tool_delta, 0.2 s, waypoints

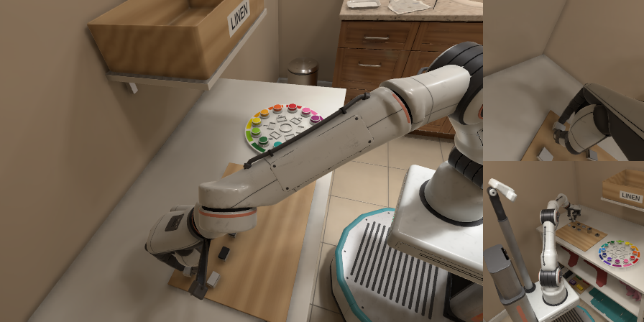R -193 589 243, 0 100 -1, -96 0 29, 4, tips 21 46 176, 23 81 178, 9 61 97, -14 58 86, -29 56 78. Camera 1438, -8 72 69, 99 11 0

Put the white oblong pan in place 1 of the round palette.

R490499482500500500496t501509498i501491497m500500497r500501497l500501498
